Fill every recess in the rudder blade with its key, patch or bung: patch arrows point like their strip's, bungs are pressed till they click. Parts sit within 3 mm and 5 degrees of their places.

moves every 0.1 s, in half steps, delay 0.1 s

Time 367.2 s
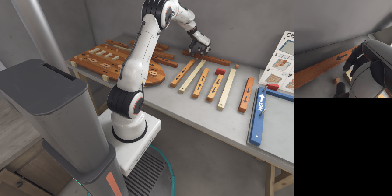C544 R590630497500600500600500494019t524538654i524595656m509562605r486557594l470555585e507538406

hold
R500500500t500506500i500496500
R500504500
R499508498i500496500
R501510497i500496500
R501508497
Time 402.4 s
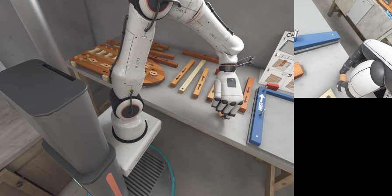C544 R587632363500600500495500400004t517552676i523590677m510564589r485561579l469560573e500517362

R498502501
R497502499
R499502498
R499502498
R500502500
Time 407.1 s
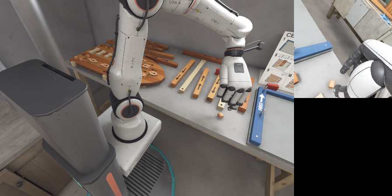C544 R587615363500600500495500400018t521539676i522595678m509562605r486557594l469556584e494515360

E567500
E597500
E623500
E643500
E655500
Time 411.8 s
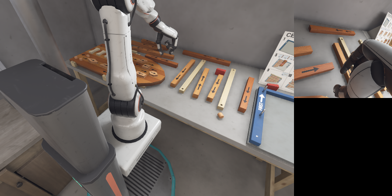C544 R525607469501600499598499520019t521539676i522595678m509562605r486557594l469556584e478513359

R410498544502462503500
R406498537502462503500
R401500533502462503500
R395498527502460503500
R392498522502460503500
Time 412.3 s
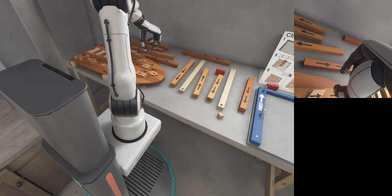C544 R499607481502600499584499554019t521539676i522595678m509562605r486557594l469556584e477513359

R391498516502462503500
R393498512502464503500
R393500508500464504500
R391500504500462504500
R391498500500460504500
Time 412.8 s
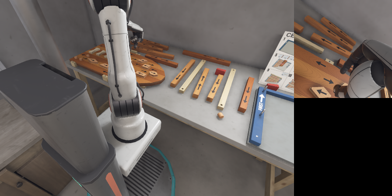C544 R469607485502600499560499580019t521539676i522595678m509562605r486557594l469556584e475513359

R392498494500462504500
R394498491502462503500
R401498489502462503500
R405498485500460504500
R407500481500460504500
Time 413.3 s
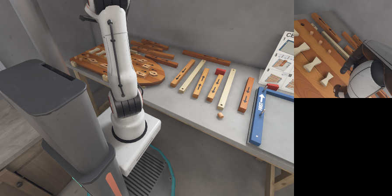C544 R440606484502600500527499596019t521539676i522595678m509562605r486557594l469556584e474513359

R412500473500462504500
R411500467499462505500
R410500458500462507500
R409502452500462507500
R408502448498464508500
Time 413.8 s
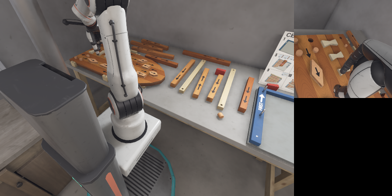C544 R414607476500600500491500600019t521539676i522595678m509562605r486557594l469556584e474513358

R407504446498464508500
R410504442496462509500
R410506439496464509500
R412506438496464509500
R414508437494464510500
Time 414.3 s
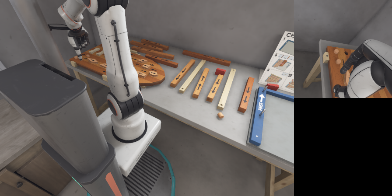C544 R388608461496600498458500591019t521539676i522595678m509562605r486557594l469556584e473513357

R413508436494464510500
R413510436494466510500
R413514436492466510500
R414518437492464510500
R419530441492466510500
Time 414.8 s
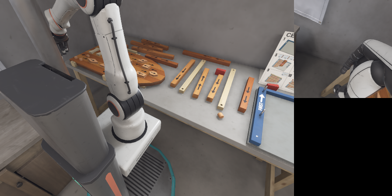C544 R364612443492599491430501571019t521539676i522595678m509562605r486557594l469556584e468514361

R422544444490468511500
R429558447489470509500
R433566449489472509500
R439574452489474509500
R444580457489478509500
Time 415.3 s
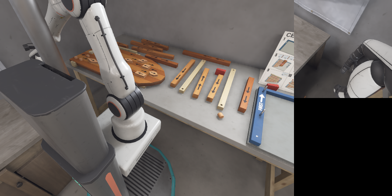C544 R343627428491598481412502547019t521539676i522595678m509562605r486557594l469556584e455518370

R451588461491482508500
R458592469492486507500
R466598474492488507500
R473600479494492506500
R482598485496496505500
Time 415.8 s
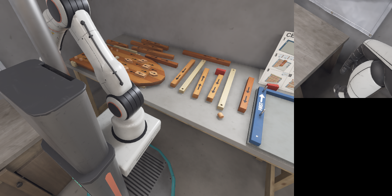C544 R331649419492596473405501533019t521539676i522595678m509562605r486557594l469556584e438527381

R488586491498498504500
R493560497
R499530498
R503510501
R503502501
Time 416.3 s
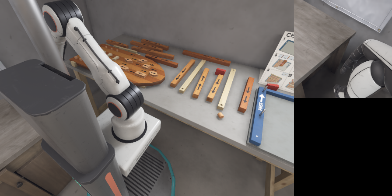C544 R328669416491595470404501530019t521539676i522595678m509562605r486557594l469556584e428536387

hold
hold
hold
hold
R503498501
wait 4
R502504499
R502510499e498516501
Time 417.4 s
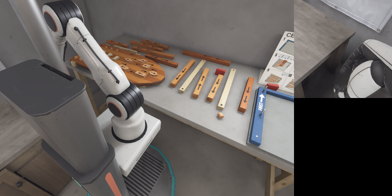C544 R328669416491595471405500530019t521539676i522595678m509562605r486557594l469556584e428536387

R502518499e500524500
R503524501e500530500
R503528501e499534503
R502536499e498540501
R502542499e497544502
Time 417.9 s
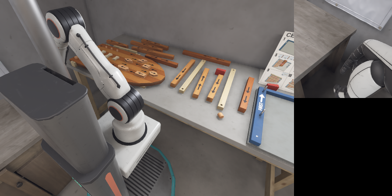C544 R328675416491595470405500530019t521539676i522595678m509562605r486557594l469556584e428543387

R502546499e495546503
R503548501e494548506
R502546499e496546505
R502540499e497544502
R502536499e498542501
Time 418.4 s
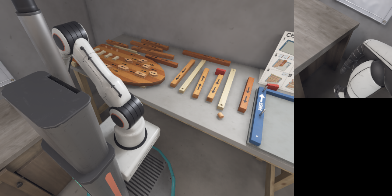C544 R328688416491595470405500530019t521539676i522595678m509562605r486557594l469556584e427555388

R503538501e498542501
R500540500e498544501
R500540500e498544501
R502538499m499500500e500542500
R503538501e499542503
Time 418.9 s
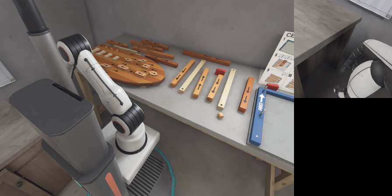C544 R328698416491595471405500530019t521539676i522595678m509562605r486557594l469556584e427566388

R503538501i500499500e498542501
R502542499e497544502
R502538499e498542501
R502538499e498542501
R500536500i501500500e498542501
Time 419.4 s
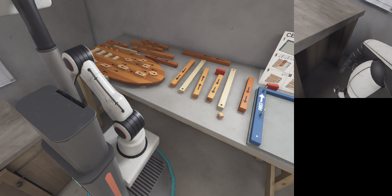C544 R328711416491595470405500530018t521539676i522595678m508561605r486557594l469556584e427577388

R502538499e498542501
R502538499e498542501
R502536499e498542501
R500536500e498542501
R501536502e498542501
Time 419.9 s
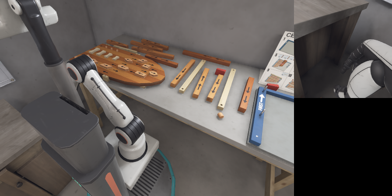C544 R328721416491595470405500530018t521539676i523595678m508561605r486557594l469556584e427588388

R503542501e498544504
R502540499e497542502
R502538499e498542501
R500536500e500540500
R502538499e498542501
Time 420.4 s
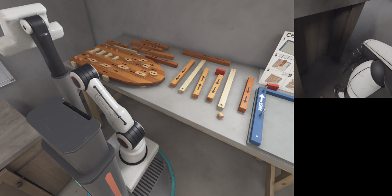C544 R328732416491595470405500530018t521539676i523595678m508561605r486557594l469556584e427599388

R502536499e498542501
R502538499e498542501
R500536500e498540501
R500538500i499500500e498542501
R501540502e499544503
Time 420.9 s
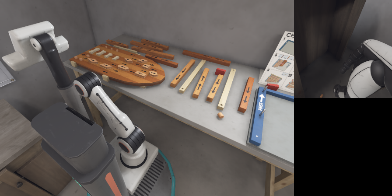C544 R328743416491595470405500530018t521539676i523595678m508561605r486557594l469556584e427610388

R503538501e499542503
R502538499e498542501
R502538499e498542501
R502538499e498542501
R500536500e498540501
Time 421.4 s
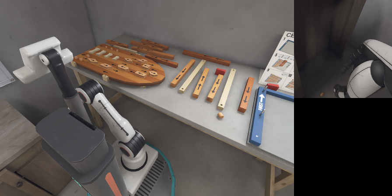C544 R328754416491595470405500530018t521539676i523595678m508561605r486557594l469556584e427621388

R500538500e498542501
R500538500e498542501
R502534499m499500500e500540500
R502528499i501500500e503536498
R502522499e503532498
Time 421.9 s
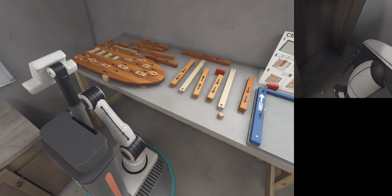C544 R328765416491595470405500530018t521539676i523595678m508561605r486557594l469556584e427632388

R500516500m499500500e500522500
R501508502e499514503
hold
Ri501500500
R500500500
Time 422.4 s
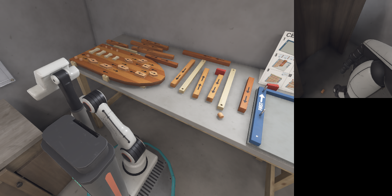C544 R328769416491595470405500530018t521539676i524595678m507561605r486557594l469556584e428636387

hold
Ri499500500
Rt501498500i501502500
R499504498i501502500
R498514497
R492536495498502501500i499500500
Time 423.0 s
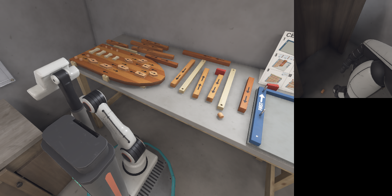C544 R328769416491595471405500530020t521537676i526596678m507561605r486557594l469556584e427637387

R489558493i499500500
R485576490498504501500
R483584491
R482590490499506503500
R482590490499506503500
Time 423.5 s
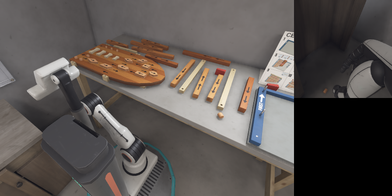C544 R324786414490595469405501532021t521537676i525596678m507561605r486557594l469556584e419647391

R482588490499506503500i499500500m501500501
R480588491499506503500
R482588490499506503500
R482588490499506503500
R480588491499506503500i499500500
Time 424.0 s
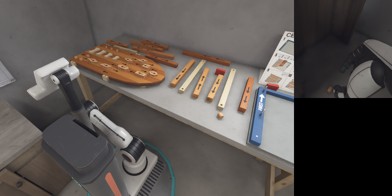C544 R319811411488594468407501536021t521537676i525596678m508561606r486557594l469556584e408665395

R480588491499506503500
R483578491
R486568492502504503500i499499500
R488542496502504503500
R495520499i498499500m501501500
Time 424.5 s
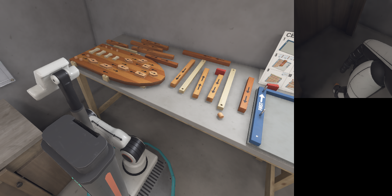C544 R315832408487593467408501539021t521537676i524597678m508561606r486557594l469556584e401685396

R497504502501502502500
hold
hold
R502500499
hold
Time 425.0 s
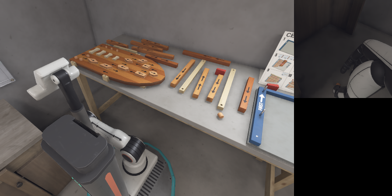C544 R313836408486593467409500541021t521537676i522596679m509562606r486557594l469556584e400688395

hold
R500502500
R500508500
R500510500
R500510500
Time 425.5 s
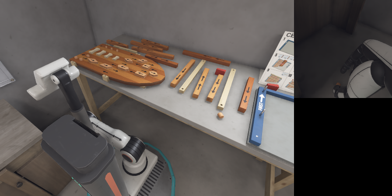C544 R313837408486593467409500541021t521537676i522596679m509562606r486557594l469556584e400689395

R500508500
R500508500
R500508500
R500510500
R500510500
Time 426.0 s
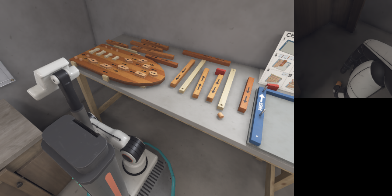C544 R313840408486593467409500540021t521537676i522596679m509562606r486557594l469556584e399692396

R500510500
R500508500
R500510500
R500510500
R500510500
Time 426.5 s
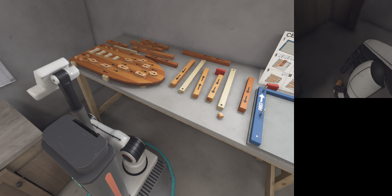C544 R313844408486593467409500540021t521537676i522596679m509562606r486557594l469556584e399695396

R500508500
R500508500
R500510500
R500510500
R503506501
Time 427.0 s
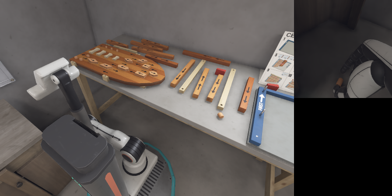C544 R313847408486593467409500540021t521537676i522596679m509562606r486557594l469556584e399698396

R501502502
R500504500
R500504500
R500504500
R500504500
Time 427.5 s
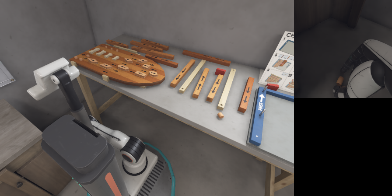C544 R313848408486593467409500541021t521537676i522596679m509562606r486557594l469556584e399700396

R502504499
R500498500i499500499
hold
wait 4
R502498499t500501500i500499500
R502498499498502501500t500504500i500497500
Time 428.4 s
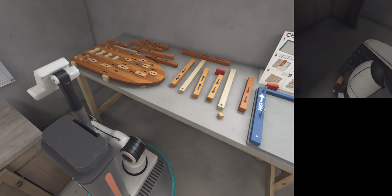C544 R313849408486593467409500541021t522537676i522596678m509562606r486557594l469556584e399700396

hold
Ri500497500
Rt500503500i500496500
hold
Rt499503500i500496500
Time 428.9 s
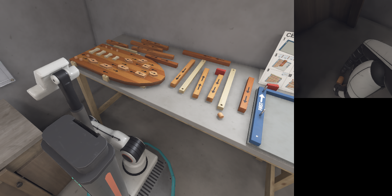C544 R313849408485593467409500541014t522542676i522592678m509562606r486557594l469556584e399700396

Rt499503500i500496500
Ri501496500m499500500
Rt500503500i501496500
Rt500503500i500496500
Rt500499500i499500500
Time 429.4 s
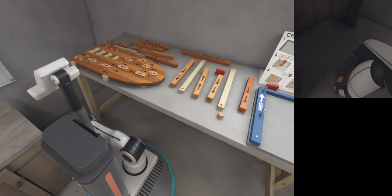C544 R313849408485593467409500541008t521545676i523586678m508562606r486557594l469556584e399700396

R500496500t501504499i500496499m501500498r500500499l501500499
R500494500t501509497i501492497m501499495r500500496l501501496
R500488500t501508498
R502484499t500504499i500497499m500500495r500500496l501501496
R500480500m500500495r500500496l500501497
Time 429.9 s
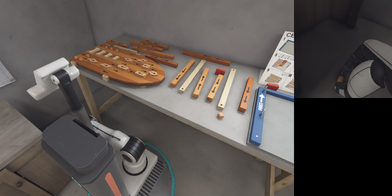C544 R313847408485593467409500541006t521546676i523585678m509561601r486557590l470557581e399699396

R500478500r500501496l500501497
R500480500m500500496r500501496l500501497
R500484500i500495499m500500496r500501497l500501497
hold
Rt500505499m500501498r499502498
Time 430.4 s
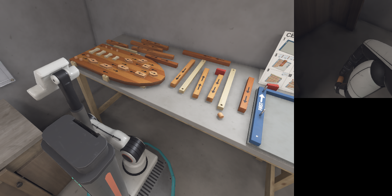C544 R313843408485593467409500541007t521546676i522585678m509562594r486558584l469558576e399694396

hold
R502498499
hold
R500494500
R501486502502498499500
R506466506502496499500
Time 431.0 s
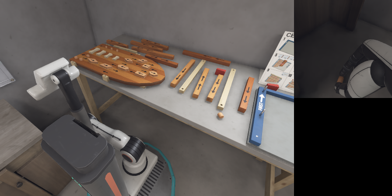C544 R313843408485593467409500541007t521546676i522585678m509563593r485560583l469559575e399694396

R511446510501496502500
R514428515500494500500
R515418514501492497500t501507499i501494498m500500498r500501498l501500499
R515408514502494499500t501508498i501492497l500500498
R519408512500494500500t501509497i501491497m500501497r500501497
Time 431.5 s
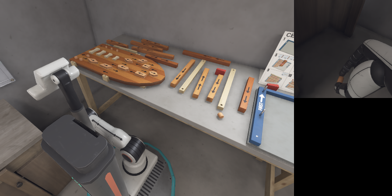C544 R316830411486594468407499538007t521546676i522585678m509563593r485560583l469559575e403680397

R518408510499494498500t501510497i501490497l500501499
R517410509501494497500t501512497i502489497
R517408509501494497500t501511497m500500499l501500499
R518408508499494498500
R520406507499494498500
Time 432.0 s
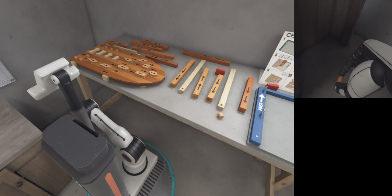C544 R321803414488594470406499533007t520546676i523585678m509564590r486561580l469560573e411659395

R519408505501496497500
R519408505501496497500
R518412503
R515424502499496498500
R513438499501498497500
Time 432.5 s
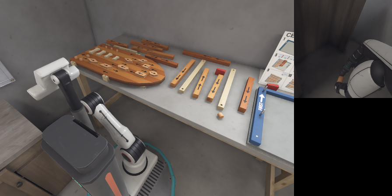C544 R326778416489595470405499531007t520546676i523585678m509564589r486561580l469559572e423642390

R509460499
R504478500
hold
Rt502507499i501493498
R500498500500498500500t501504499i500496499
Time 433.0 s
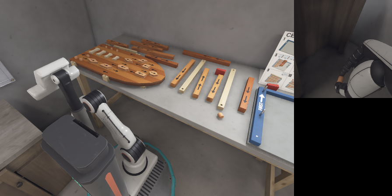C544 R328769416491595471405500530007t520547676i523585678m509564589r486561580l469559572e428637387

Rm500499502r500500501l501500501
Rr500500502l501499502
R502496499m500499502
R502490499e498492501
R500482500e498484501
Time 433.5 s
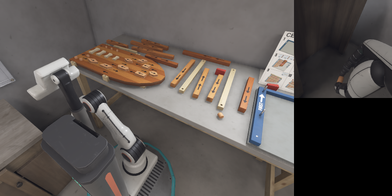C544 R328769416491595471404500529007t521546676i522585678m509563591r486560581l469558574e428637387

R500474500e498478501
R500470500e498472501
R500464500e498466501
R502460499e498462501
R502454499e500458500
